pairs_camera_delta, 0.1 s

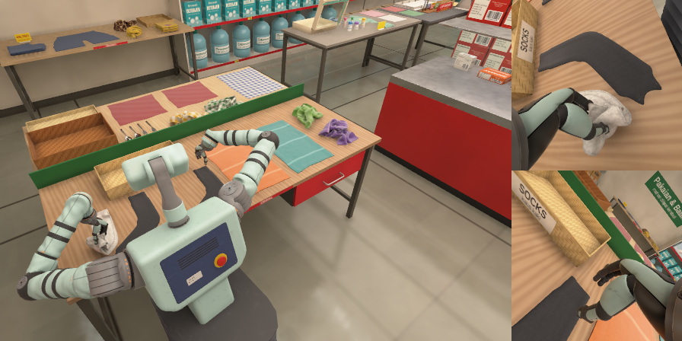R -275 -54 1575, 0 77 64, -65 -49 59, 50, tips 13 8 105, 17 71 105, 4 71 106. L -631 282 1233, -17 97 18, -28 13 -95, 4, tips 12 -28 105, 18 -45 106, 1 -44 105. Base. Camera 1814, 0 -77 -64

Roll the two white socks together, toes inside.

R: position x=+0 y=+0 z=+0 grip=+1 thumb thumb_x=+0 thumb_y=+0 thumb_z=+0 index index_x=+0 index_y=-1 index_z=+0 middle middle_x=+0 middle_y=+0 middle_z=+0 | L: position x=+2 y=-1 z=+8 rotation rx=-4.4 ry=-2.0 rz=+0.8 grip=-4 thumb thumb_x=+5 thumb_y=-36 thumb_z=-18 index index_x=-2 index_y=+21 index_z=-12 middle middle_x=+4 middle_y=+11 middle_z=-7 | base forward=+0 left=+0 turn_left=+0.0
